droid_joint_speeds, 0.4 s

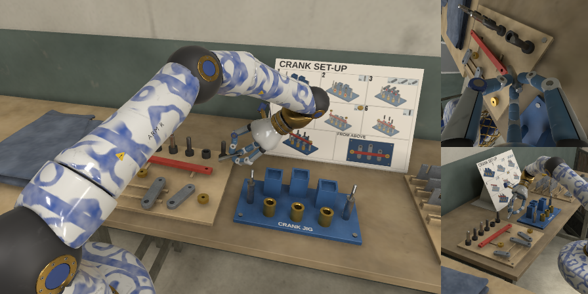R joints 16 64 -33 62 63 98 39, 579 -144 64, 3 71 -71, -5 -70 -71, 12, tips 0 -12 145, 13 7 146, -13 7 146. Torso joints 513. Base. Camera -106 -269 537, 81 20 -54, 24 -97 0

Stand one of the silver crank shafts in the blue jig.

[-0.07, -0.06, -0.05, 0.06, -0.05, -0.07, 0.01, 1.00, 0.003, 0.008, -0.005, -0.020, -0.007, -0.012, 0.016, -0.005, -0.010, 0.000, 0.000, 0.000, 0.000]
